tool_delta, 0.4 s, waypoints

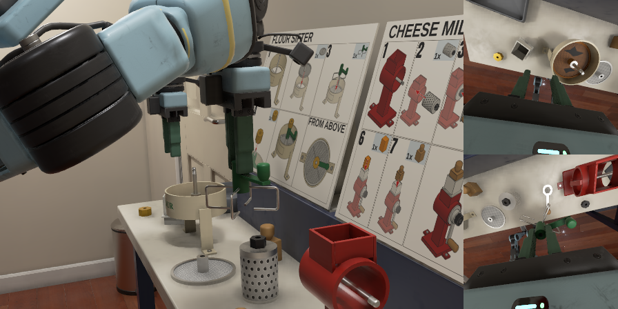R 4 148 731, 0 100 1, 32 1 -95, 20. L -135 208 1198, -1 100 1, 33 1 -94, 42. Base. Camera 388, -1 19 98, 100 5 0

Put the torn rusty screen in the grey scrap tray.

R500500500500500500480 L519578490500500500500 B500500500
